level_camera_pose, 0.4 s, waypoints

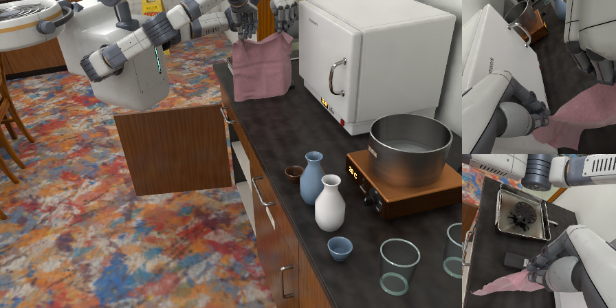R -4 435 1399, 1 100 0, 26 -1 96, 0, tips 15 41 126, 24 51 126, 4 50 126, -13 47 122, -27 49 109. L 132 435 1437, -1 100 -3, -37 3 93, 0, tips 14 -44 125, 22 -53 126, 4 -46 125, -13 -47 121, -27 -49 109. Camera 1494, -5 55 83, 100 10 0
R499609600501600500526499596000t500500500i500500500m500500500r500500500l500500500 L533609609499600497463503593000t500500500i500500500m500500500r500500500l500500500

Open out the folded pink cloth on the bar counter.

R499609600501600501526499597000t502522492i497487495m501493496 Lt503478491i497516494m501504497
